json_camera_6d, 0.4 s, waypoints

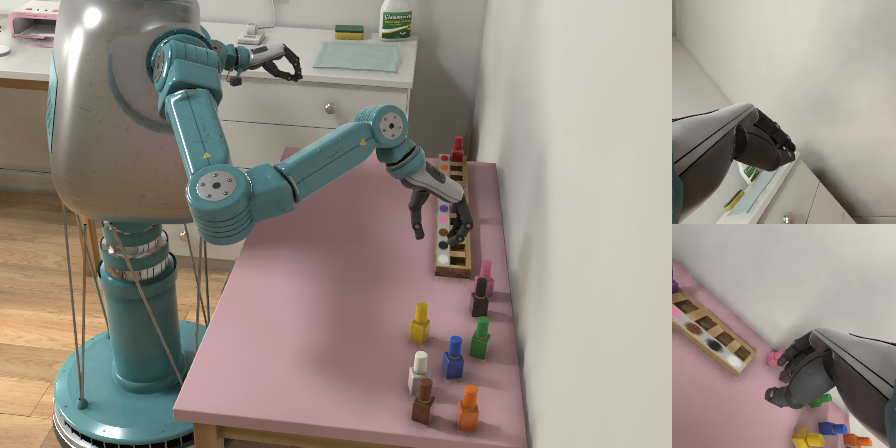R 170 16 1341, -3 86 51, 99 8 -9, 38, tips 15 20 125, 21 73 125, 4 74 125. L -104 -382 2042, 64 50 58, -68 72 13, 0, tips 14 -43 124, 21 -53 125, 4 -49 125. Base. Camera 1560, 3 -86 -51
{"right": {"position": [0.170, 0.016, 1.341], "rotation": [0.118, -0.504, 0.856, 0.993, 0.084, -0.088], "gripper": 0.038, "thumb": [0.015, 0.020, 0.125], "index": [0.021, 0.073, 0.125], "middle": [0.004, 0.074, 0.125]}, "left": {"position": [-0.104, -0.382, 2.042], "rotation": [0.354, 0.479, -0.804, -0.680, 0.722, 0.131], "gripper": 0.000, "thumb": [0.014, -0.043, 0.124], "index": [0.021, -0.053, 0.125], "middle": [0.004, -0.049, 0.125]}, "base": [0.000, 0.000, 0.000]}

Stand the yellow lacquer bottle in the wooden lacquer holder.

{"right": {"position": [0.139, 0.094, 1.231], "rotation": [0.182, -0.492, 0.851, 0.983, 0.118, -0.142], "gripper": 0.038, "thumb": [0.015, 0.020, 0.125], "index": [0.021, 0.073, 0.125], "middle": [0.004, 0.074, 0.125]}, "left": {"position": [-0.104, -0.382, 2.042], "rotation": [0.354, 0.479, -0.803, -0.680, 0.722, 0.131], "gripper": 0.000, "thumb": [0.013, -0.045, 0.123], "index": [0.021, -0.051, 0.124], "middle": [0.004, -0.049, 0.125]}, "base": [0.000, 0.000, 0.000]}
